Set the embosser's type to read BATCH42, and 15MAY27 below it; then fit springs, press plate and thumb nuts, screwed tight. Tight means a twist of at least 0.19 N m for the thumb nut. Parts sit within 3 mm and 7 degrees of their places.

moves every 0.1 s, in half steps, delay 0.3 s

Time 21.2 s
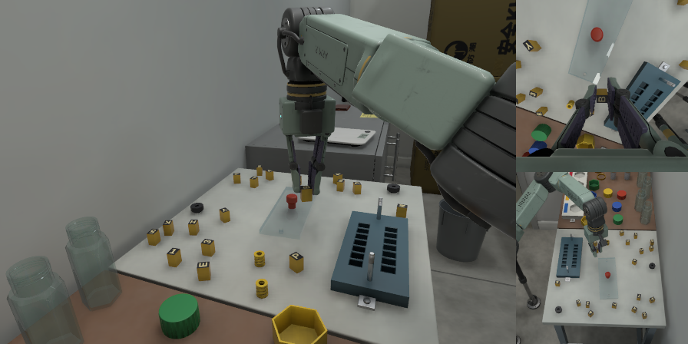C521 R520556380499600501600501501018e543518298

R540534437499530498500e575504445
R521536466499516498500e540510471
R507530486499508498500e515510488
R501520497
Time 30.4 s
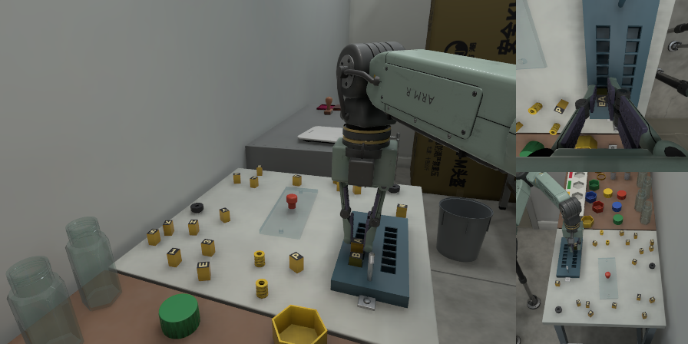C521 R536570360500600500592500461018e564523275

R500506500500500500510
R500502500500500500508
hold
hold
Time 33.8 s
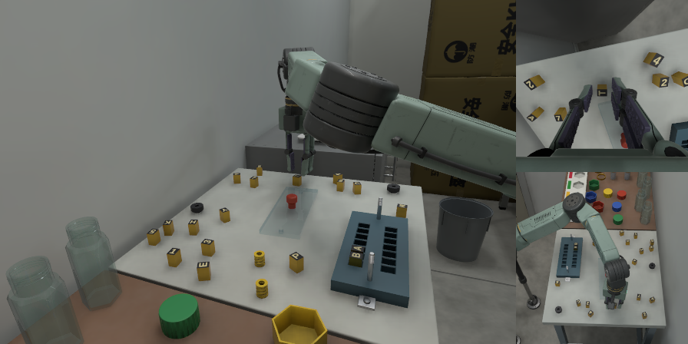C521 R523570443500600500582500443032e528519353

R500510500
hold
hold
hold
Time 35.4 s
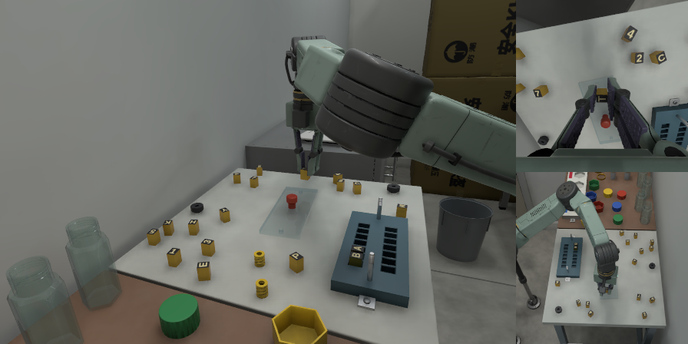C521 R527564425500600501585501447018e530515334

R529502366499490498500
R528500371499490498500
R526504380497490497500
R523508394497492497500
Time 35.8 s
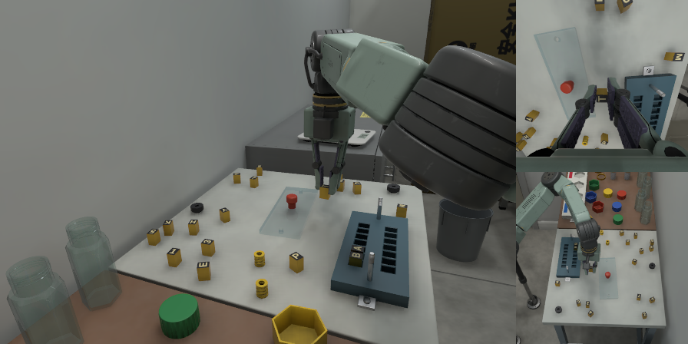C521 R533564395499600501589501454018e540516306

R515510430
R509508462
R503508486
R500506496500498500500
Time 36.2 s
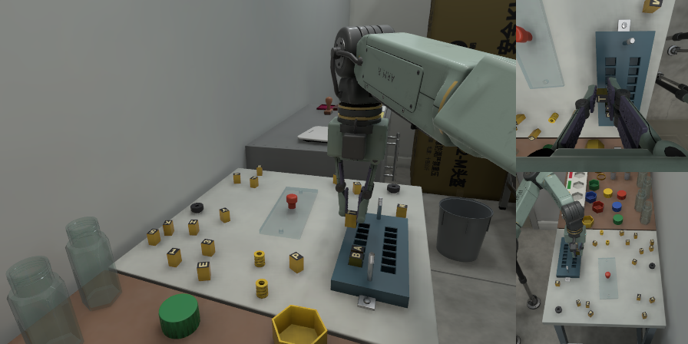C521 R538564370500600500592500460018e555523283

hold
hold
hold
hold
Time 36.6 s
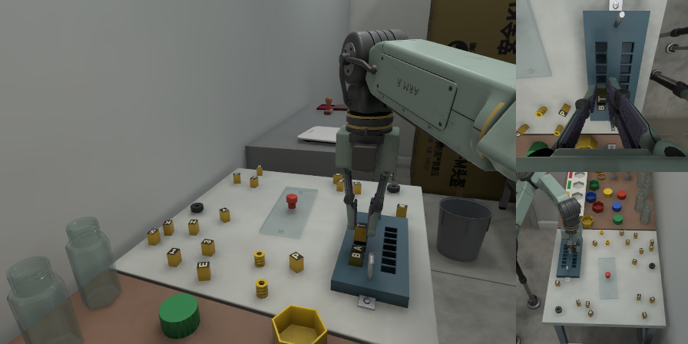C521 R539566365500600500592500461018e559525279

hold
R498510501
R498520501
R498524501
R500522500
R500518500
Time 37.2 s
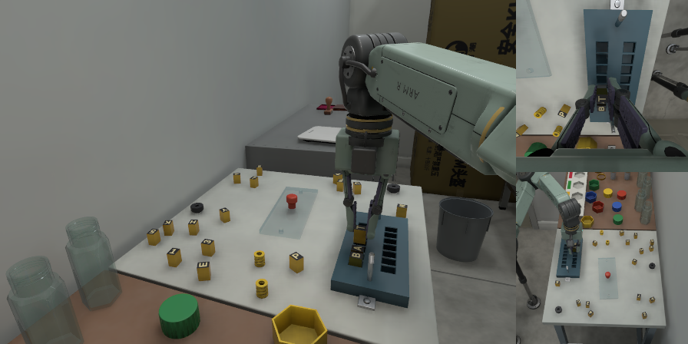C521 R539568365500600500592500461018e559526279

R500514500
R500510500
R500506500500500500510
R500504500500500500508
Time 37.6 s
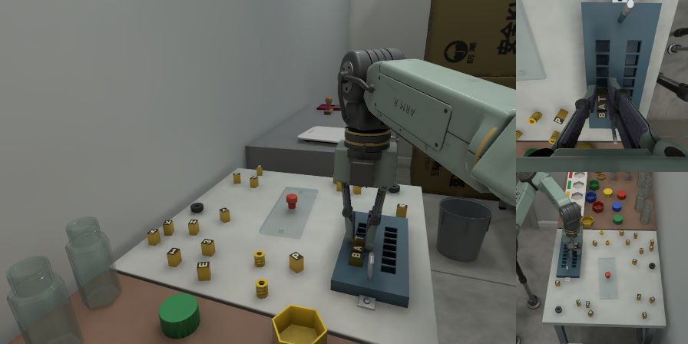C521 R538572365500600500592500461018e558528278

hold
hold
R500496500
R500486500
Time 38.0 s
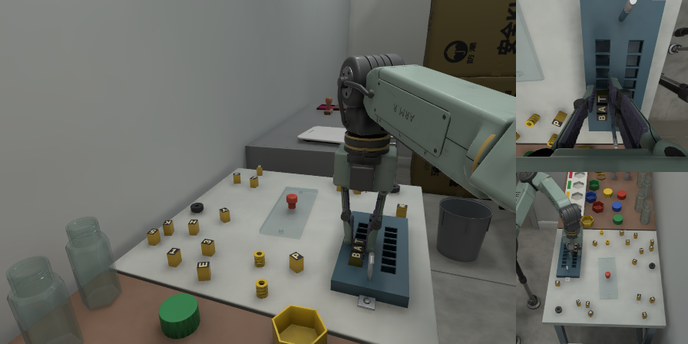C521 R538573365500600500592500461025e558529278

R501472502500502500500
R504456511500506500500
R508444525500514500506
R517448560500534500500
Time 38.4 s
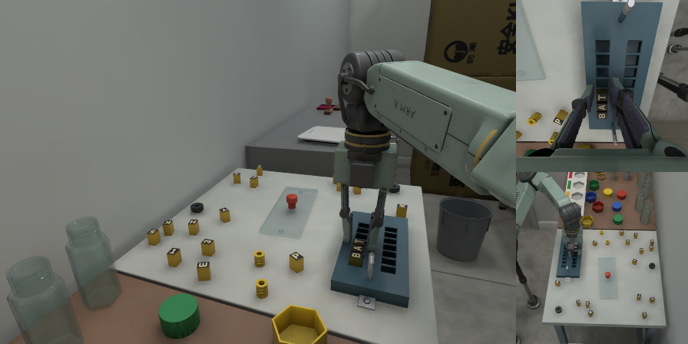C521 R538571365500600500592500461026e558528278

R529456594500554500500e433460582
R536474619500566500500
R543490636500576500500
R544506638500578500500
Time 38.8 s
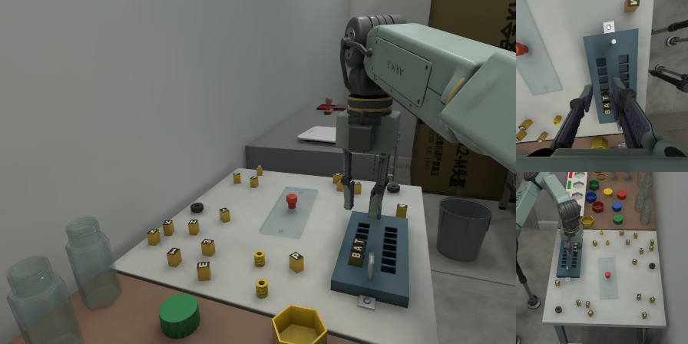C521 R541560374500600500583500444032e553522285

R542514638500578500500
R539526626502572499500
R535536611502562499500
R522542571502540499500
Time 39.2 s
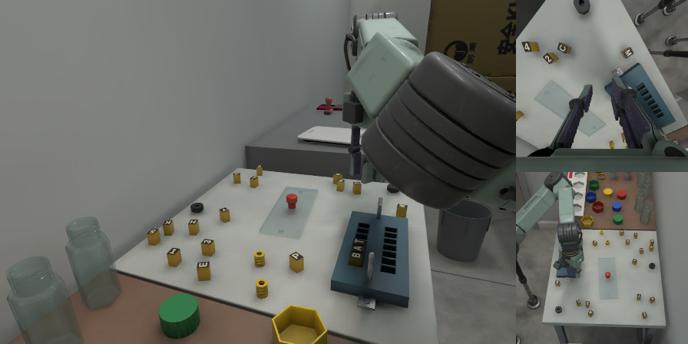C521 R551558403500600499540499408032e536517313

R511542539502522499500
R503534514503508501500
R500522504
R497512499
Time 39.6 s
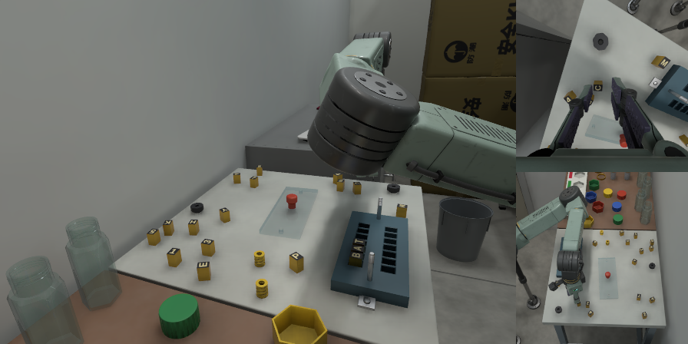C521 R558566423500600499501499400032e527520339

R499504498
hold
hold
hold
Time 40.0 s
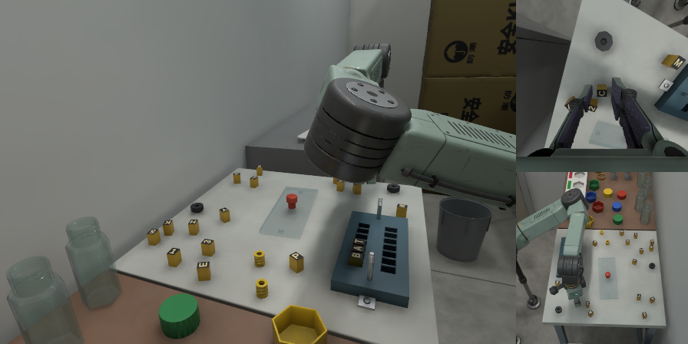C521 R558570424500600500499500400032e526523341

R500510500
R500520500
R500522500499502498500
R500518500499502498483
R500510500
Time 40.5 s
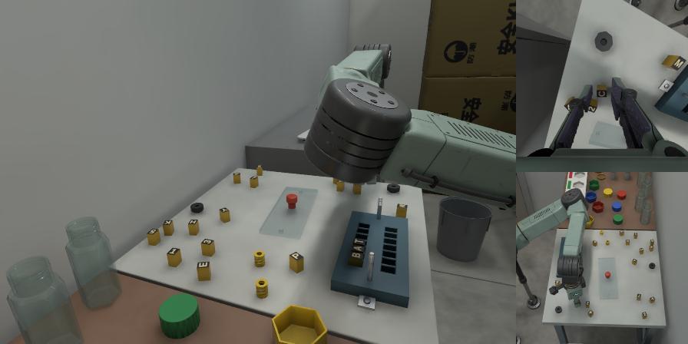C521 R558571424500600500499500400032e526523341

hold
hold
hold
hold
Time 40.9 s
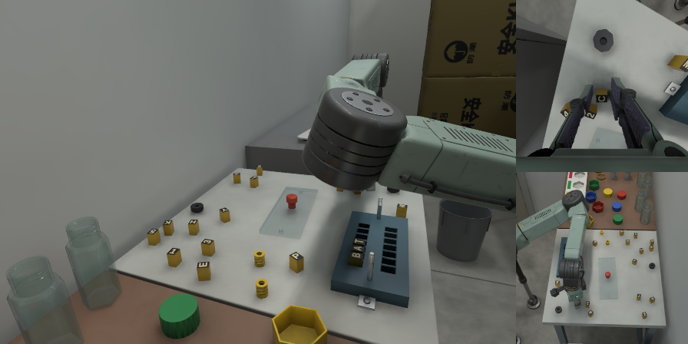C521 R558575424500600500499500400027e526525341

R499498498500498500500
R498486490500494500500
R493470477501486502500
R483452446501466502500
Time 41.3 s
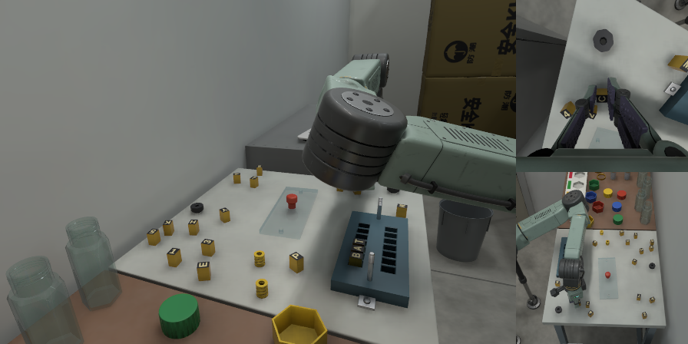C521 R558575424500600500499500400018e526525341

R472442412500446500500
R467444388499434498500
R463452373499424498500e563474361
R461472369497420499500
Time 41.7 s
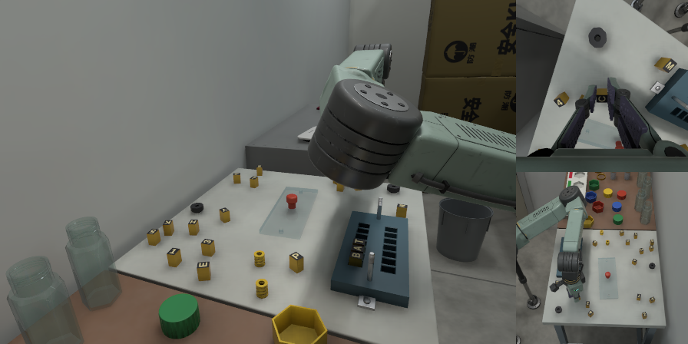C521 R556569418499600500512500401018e528522333

R462490375497422499500
R465506383497428499500
R470516398498438501500
R479524431498458501500
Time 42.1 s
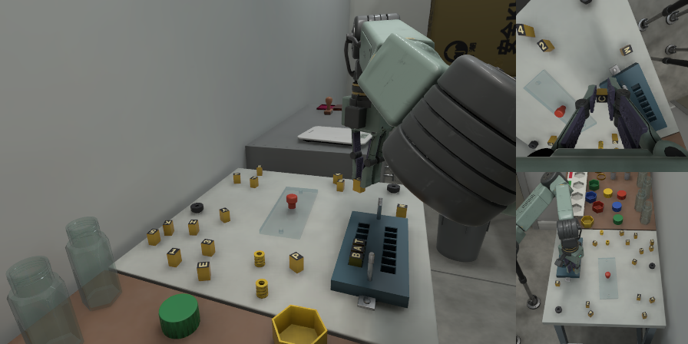C521 R548559392500600501562501422018e540518304

R488528464498478501500
R494528485498490501500
R499520496
hold
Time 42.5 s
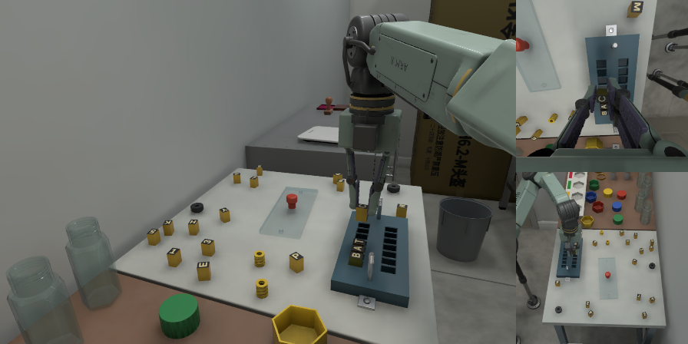C521 R541561371500600501590500457018e555521284

hold
hold
R500500500
hold
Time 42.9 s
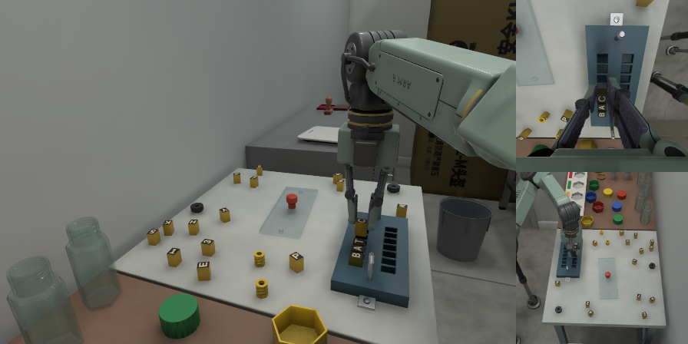C521 R540566369500600500592500461018e556523282

hold
R501510502
R501520502
R500524500
R500522500
R500518500502500499500
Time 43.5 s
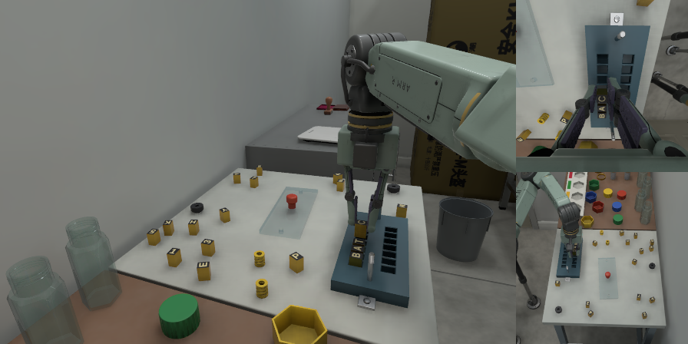C521 R541567369500600500592500461018e556523282

R500514500
R500510500
R500506500500500500510
R500502500500500500508
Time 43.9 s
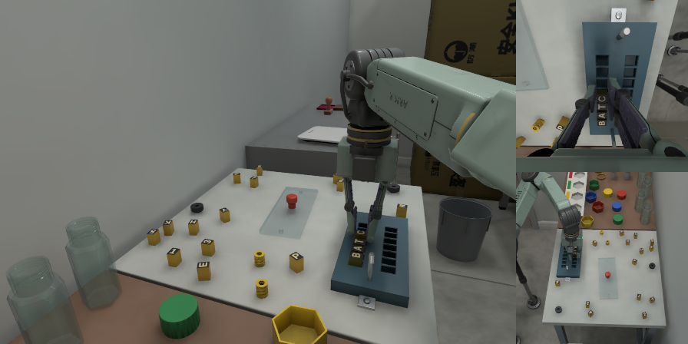C521 R541572369500600501592500461018e555526281

hold
hold
R500498500
R500490500
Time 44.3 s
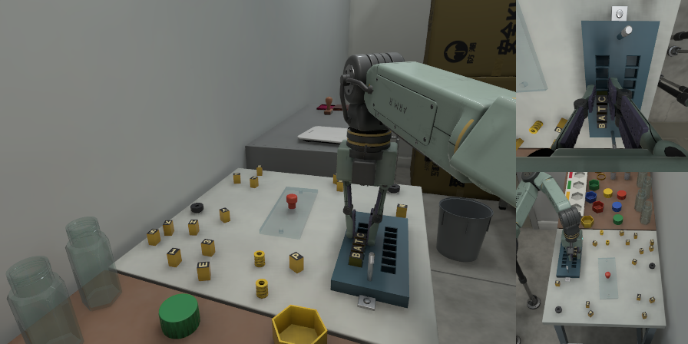C521 R540573369500600500592500461025e555526281

R500480500
R500470500
R494466500500496500506
R471474507499480498500
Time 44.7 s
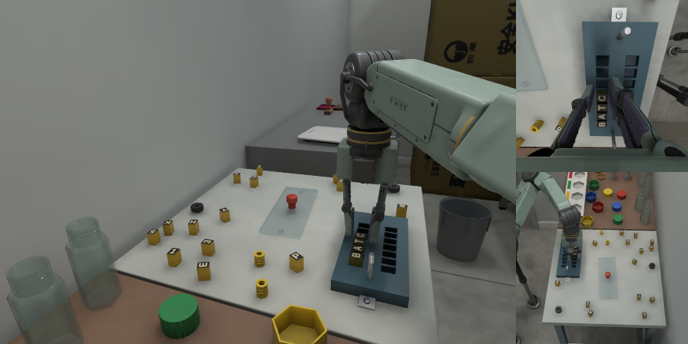C521 R541572369500600501592500461026e556526281

R445486513499462498500e491468521
R411496520502442499500e485464532
R385500526503424501500
R372500529503414501500
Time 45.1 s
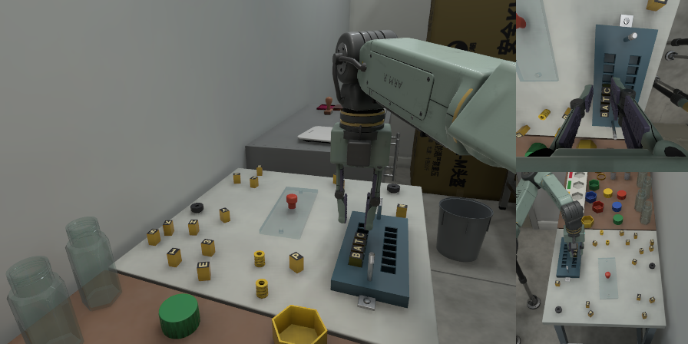C521 R536566370501600500596499471032e555522283

R366500531501410504500e448500559
R364500530501410504500e443512563
R366504531501410504500e452500568
R365502529501408504500
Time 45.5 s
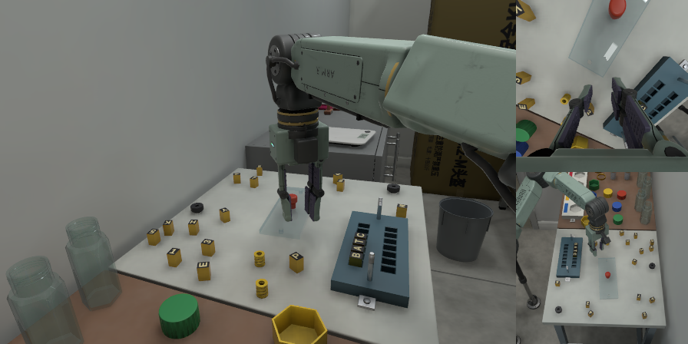C521 R511565376501600502596499528032e550515292

R368504531502412506500
R380510528500420506500
R396514524500428504500
R429518515500452504500
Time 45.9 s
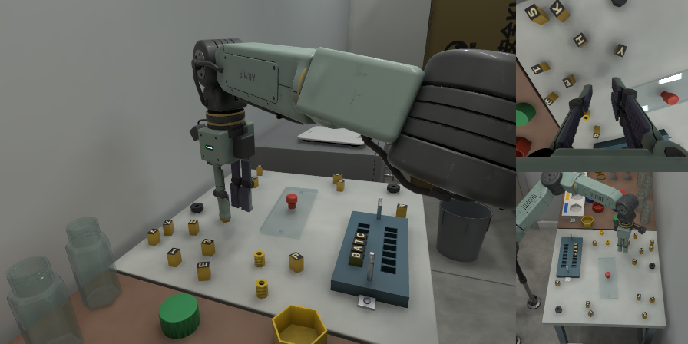C521 R482565383499600502557499582032e538516308

R461520509500474504500
R484516504
R496510501
R500504500501500502500
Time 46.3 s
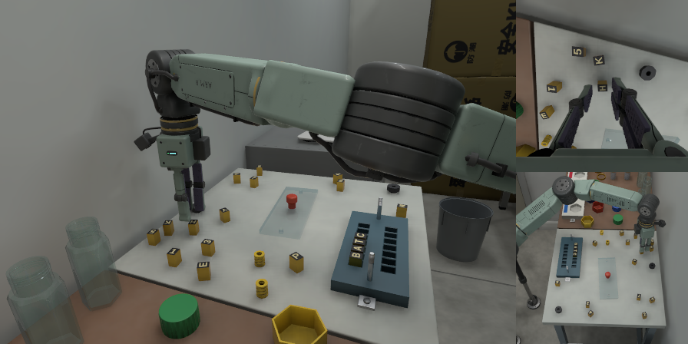C521 R463569388496600501516500599032e531518325

hold
hold
hold
hold
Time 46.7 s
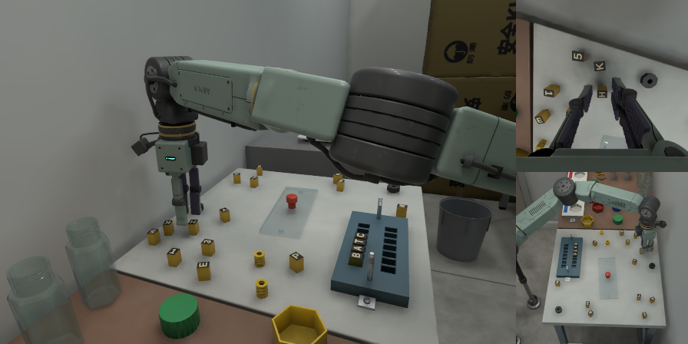C521 R462570388495600501514500599032e530519326

R500512500
R501522502
R500522500
R500516500500500500482
R500510500
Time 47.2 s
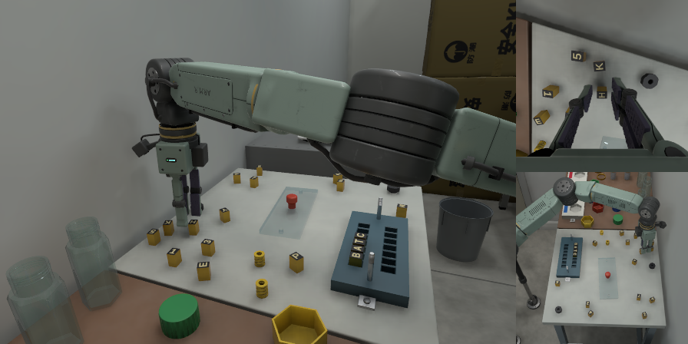C521 R462572388495600501514500599032e530519326

hold
hold
hold
hold
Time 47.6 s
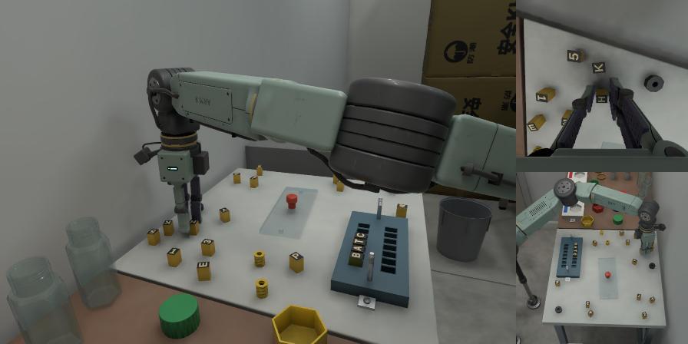C521 R462575388495600501514500599021e530521325

R502498499
R510488498500506500500
R522474496500514500500
R553458492500534500500
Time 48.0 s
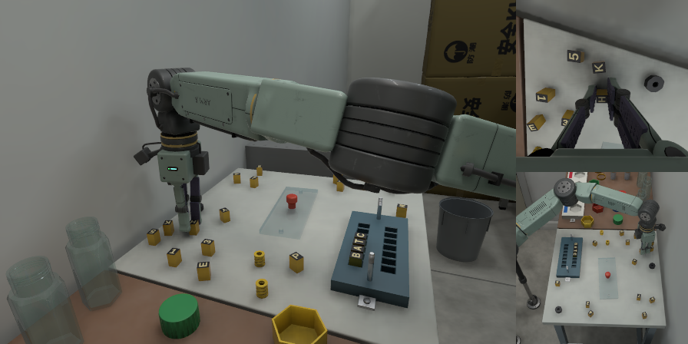C521 R462575388495600501514500599018e530521325

R585448486500556500500
R607450482499570498500
R619460479499578498500
R625476479499582498500
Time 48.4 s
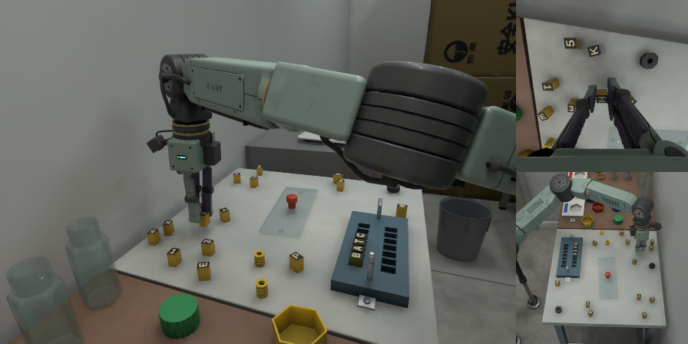C521 R470568387494600502532500595018e533517320

R629490477499584496500
R627498480499582496500
R625500479500582496500
R625502479500582496500
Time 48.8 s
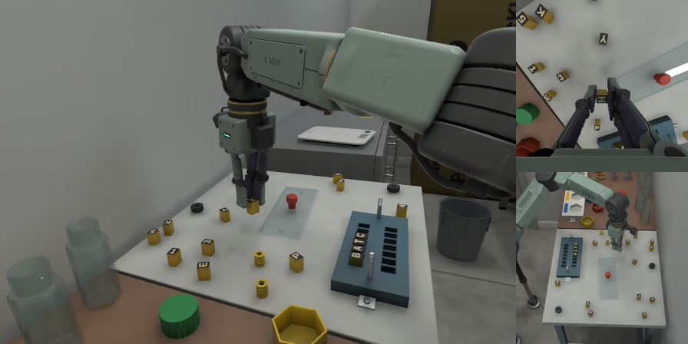C521 R496561382495600504580501560018e542513304

R623504479499582496500
R613510481499576498500
R600514482499566498500
R567516489499544496500
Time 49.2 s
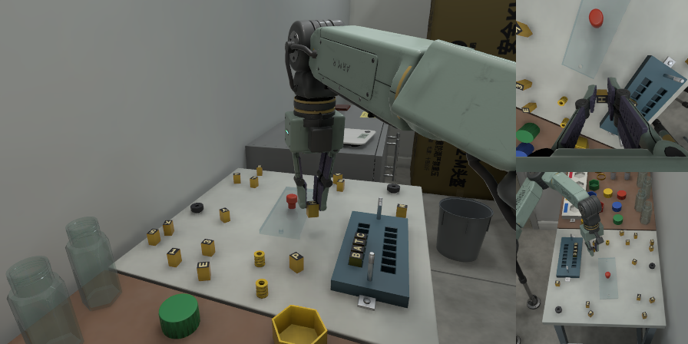C521 R524561377499600506600501503018e550518290

R535516495499524496500e507504491
R514514499e512488493
R504508499e511486496
R500504500e507490497
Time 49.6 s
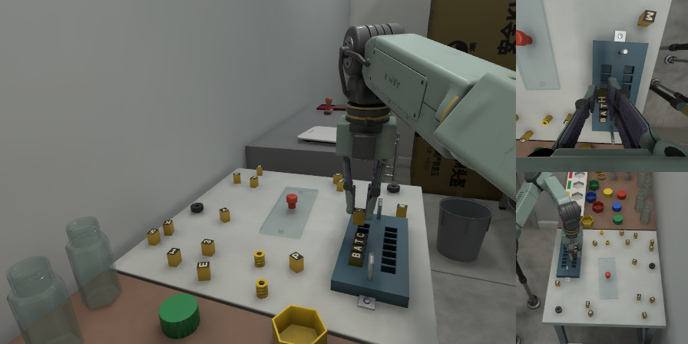C521 R541564374501600505594501465018e552526284

hold
hold
hold
hold
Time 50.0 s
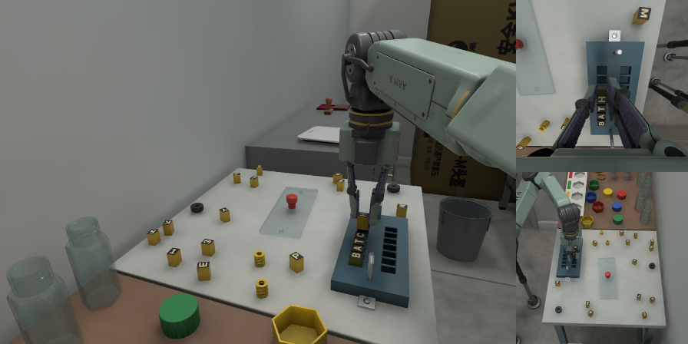C521 R543566373502600504592500461018e554523283

R501510502
R499522503
R498524501
R500520500
R500518500
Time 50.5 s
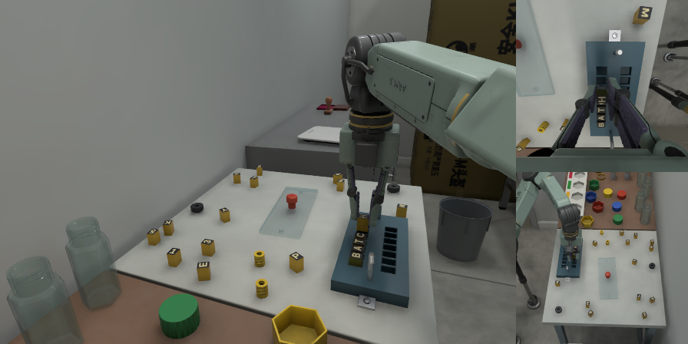C521 R543568374502600504592500461018e554523283

R500516500
R500512500
R500506500502500499510
R500502500502500499508
